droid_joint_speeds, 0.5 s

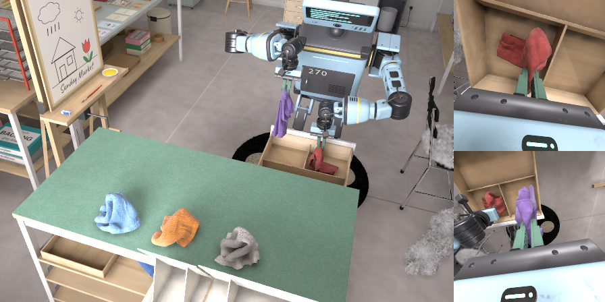R joints 134 37 -83 107 107 -102 72, 453 -155 1059, -1 -1 -100, 2 -100 1, 8. L joints 108 19 -99 102 76 -83 84, 442 45 786, 2 5 -100, -2 -100 -5, 8. Torso joints 387. Base. Camera 2102 52 2019, -75 -21 -63, -30 95 4

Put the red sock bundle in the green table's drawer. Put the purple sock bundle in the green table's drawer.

[0.00, 0.00, 0.00, 0.00, 0.00, 0.00, 0.00, 0.96, -0.12, 0.38, 0.10, 0.18, -0.05, 0.32, -0.13, 0.96, 0.000, 0.000, 0.000, 0.000]
